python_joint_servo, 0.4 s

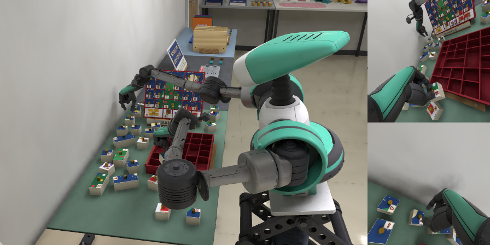R joints 80 36 -28 33 43 -63 -7, 714 -493 87, -1 1 -100, 98 -18 -1, 10, tips 15 29 124, 15 64 125, 6 44 74, -10 40 66, -22 39 59. L joints 98 29 -88 119 55 -66 50, 440 -79 122, 10 -1 -99, -69 72 -8, 1, tips 15 -36 125, 16 -60 125, 6 -44 68, -10 -41 61, -21 -40 55. Torso joints 199. Base. Camera 214 1015 826, 13 -88 -46, -99 -15 0
right.servo_j([1.402, 0.621, -0.487, 0.570, 0.759, -1.101, -0.123])
right.gripper.move(0.010)
right.move_thumb(0.015, 0.029, 0.124)
right.move_index(0.015, 0.064, 0.125)
right.move_middle(0.006, 0.044, 0.074)
right.move_ring(-0.010, 0.040, 0.066)
right.move_little(-0.022, 0.039, 0.059)
left.servo_j([1.703, 0.500, -1.536, 2.084, 0.952, -1.152, 0.879])
left.gripper.move(0.001)
left.move_thumb(0.015, -0.036, 0.125)
left.move_index(0.016, -0.060, 0.125)
left.move_middle(0.006, -0.044, 0.068)
left.move_ring(-0.010, -0.041, 0.061)
left.move_little(-0.021, -0.040, 0.055)
torso.move(0.199)
base.move(0.000, 0.000, 0.000)

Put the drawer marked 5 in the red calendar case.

right.servo_j([1.397, 0.626, -0.486, 0.584, 0.757, -1.102, -0.117])
right.move_thumb(0.015, 0.030, 0.125)
right.move_index(0.015, 0.065, 0.125)
right.move_little(-0.021, 0.039, 0.060)
left.servo_j([1.689, 0.377, -1.547, 1.936, 1.217, -0.865, 0.294])
left.gripper.move(0.000)
left.move_thumb(0.015, -0.041, 0.124)
left.move_index(0.017, -0.055, 0.124)
left.move_ring(-0.010, -0.042, 0.060)
left.move_little(-0.021, -0.040, 0.054)
torso.move(0.198)
